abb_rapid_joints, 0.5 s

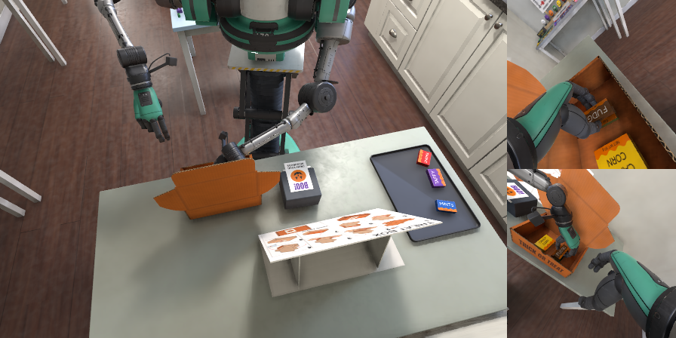R joints 43 99 -46 132 79 -44 19, 399 -289 224, 2 1 -100, 92 39 2, 62, tips 15 8 125, 23 85 126, 6 86 125, -10 40 66, -22 39 60. L joints 51 -2 -59 59 54 -56 -27, 503 -149 36, 0 0 -100, -33 94 0, 28, tips 14 -22 124, 24 -65 125, 6 -65 125, -10 -43 56, -22 -42 51. Torso joints 318. Base. Camera 935 91 927, -51 -9 -86, -12 99 -4
T_ROB_R: MoveAbsJ [42.6,98.6,-46.3,132.3,78.8,-44.1,18.9], vmax, fine, tool0;
T_ROB_R: g_MoveTo 62.2;
T_ROB_R: Set_thumb [15.3,8.4,124.6];
T_ROB_R: Set_index [23.4,85.3,125.6];
T_ROB_R: Set_middle [6.4,85.7,125.4];
T_ROB_R: Set_ring [-9.9,40.0,66.0];
T_ROB_R: Set_little [-21.6,38.9,59.7];
T_ROB_L: MoveAbsJ [50.9,-1.7,-58.9,59.1,54.2,-56.1,-26.8], vmax, fine, tool0;
T_ROB_L: g_MoveTo 27.9;
T_ROB_L: Set_thumb [14.5,-22.1,124.4];
T_ROB_L: Set_index [23.8,-65.0,125.2];
T_ROB_L: Set_middle [6.2,-64.8,125.1];
T_ROB_L: Set_ring [-10.4,-43.0,55.8];
T_ROB_L: Set_little [-21.9,-41.8,50.8];
Set_torso [318.1];
Set_base [0.0,0.0,0.0];

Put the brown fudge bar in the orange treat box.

T_ROB_R: g_MoveTo 62.0;
T_ROB_R: Set_thumb [15.4,8.5,124.6];
T_ROB_R: Set_index [23.4,85.5,125.6];
T_ROB_R: Set_middle [6.4,85.9,125.8];
T_ROB_R: Set_ring [-9.9,39.9,65.9];
T_ROB_R: Set_little [-21.3,39.7,59.2];
T_ROB_L: MoveAbsJ [50.7,-1.6,-58.9,59.2,54.0,-55.9,-26.8], vmax, fine, tool0;
T_ROB_L: g_MoveTo 36.8;
T_ROB_L: Set_thumb [14.3,-16.8,124.6];
T_ROB_L: Set_index [23.7,-71.3,125.3];
T_ROB_L: Set_middle [6.5,-71.2,125.4];
T_ROB_L: Set_ring [-10.2,-42.5,55.9];
T_ROB_L: Set_little [-21.3,-40.9,51.3];
Set_base [-0.1,0.1,0.0];
